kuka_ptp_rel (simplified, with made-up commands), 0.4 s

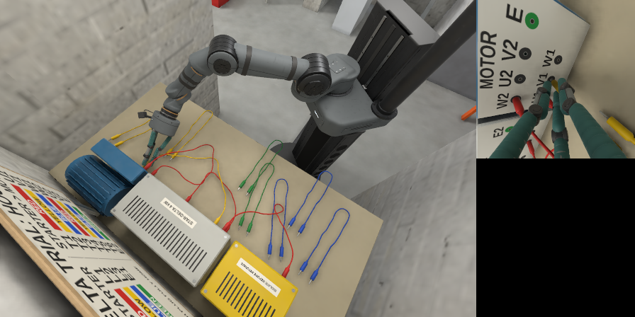R joints -20 37 72 70 -77 -53 -88, 820 83 64, 61 56 -56, 38 -83 -41, 15. Torso joints 821. Base. Camera 585 518 831, -13 -43 -90, -97 25 3

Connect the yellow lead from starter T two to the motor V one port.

PTP_REL {A1 -0.85, A2 1.30, A3 2.13, A4 -1.29, A5 4.56, A6 -2.84, A7 -2.85}
GRIP(0.0)
